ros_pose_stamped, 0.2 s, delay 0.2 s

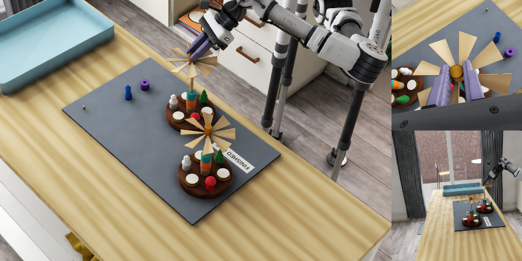R 622 -321 262, 48 -52 -71, -73 -68 0, 19. Base. Camera 1879 129 1400, -64 -22 -74, -36 93 3
pose: {position: {x: 0.6219, y: -0.3214, z: 0.2618}, orientation: {x: 0.846, y: -0.370, z: 0.352, w: 0.152}}
gripper: {position: 0.0185}
base: {forward: 0.0000, left: 0.0000, turn_left: 0.000}

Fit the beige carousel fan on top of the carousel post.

pose: {position: {x: 0.6220, y: -0.3205, z: 0.2503}, orientation: {x: 0.847, y: -0.370, z: 0.351, w: 0.152}}
gripper: {position: 0.0127}
